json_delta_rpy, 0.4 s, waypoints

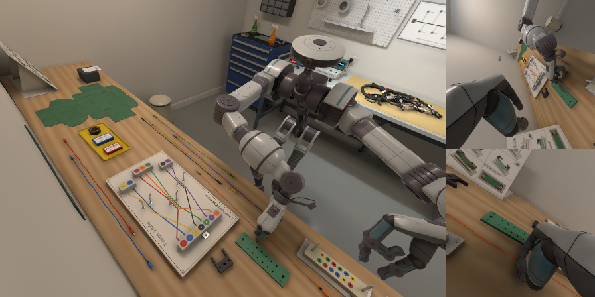R 773 283 -1, 4 0 -100, 100 -4 4, 0, tips 24 50 134, 28 65 135, 9 54 81. L 823 528 328, 60 -10 -79, -1 99 -12, 9, tips 22 -37 153, 24 -79 154, 9 -54 93. Base. Camera 1207 352 777, -59 -45 -67, -68 72 11

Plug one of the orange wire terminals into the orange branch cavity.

{"right": {"position": {"x": 0.2, "y": -3.2, "z": 33.4}, "rotation": {"roll": -0.3, "pitch": -0.4, "yaw": 0.0}, "thumb": {"thumb_x": 3.8, "thumb_y": 22.7, "thumb_z": -14.8}, "index": {"index_x": 4.9, "index_y": -20.5, "index_z": -14.8}, "middle": {"middle_x": 0.0, "middle_y": 2.3, "middle_z": -2.1}}, "left": {"position": {"x": 0.6, "y": 0.2, "z": -0.5}, "thumb": {"thumb_x": 0.1, "thumb_y": 0.3, "thumb_z": 0.0}, "index": {"index_x": -0.1, "index_y": -0.4, "index_z": 0.1}, "middle": {"middle_x": 0.7, "middle_y": -0.1, "middle_z": 0.3}}, "base": {"forward": -0.1, "left": 0.0, "turn_left": 0.0}}
